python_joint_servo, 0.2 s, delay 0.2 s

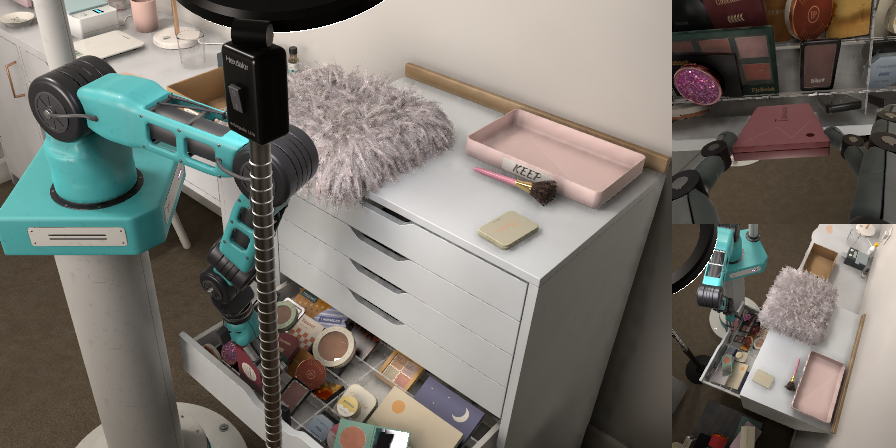R joints 29 87 125 -12 -34 10, 283 -85 154, 12 12 -99, 71 -71 0, 68, tips 0 -45 122, 19 76 117, 0 38 123, -19 74 117. Camera 442 -1106 1193, 1 82 -58, 100 -1 0
arm.servo_j([0.505, 1.520, 2.185, -0.202, -0.597, 0.168])
arm.gripper.move(0.068)
arm.move_thumb(0.000, -0.045, 0.122)
arm.move_index(0.019, 0.076, 0.117)
arm.move_middle(0.000, 0.038, 0.123)
arm.move_ring(-0.019, 0.074, 0.117)

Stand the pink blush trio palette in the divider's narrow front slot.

arm.servo_j([0.512, 1.629, 2.063, -0.201, -0.584, 0.165])
arm.gripper.move(0.053)
arm.move_thumb(0.000, -0.040, 0.123)
arm.move_index(0.019, 0.079, 0.114)
arm.move_middle(0.000, 0.031, 0.123)
arm.move_ring(-0.019, 0.075, 0.117)
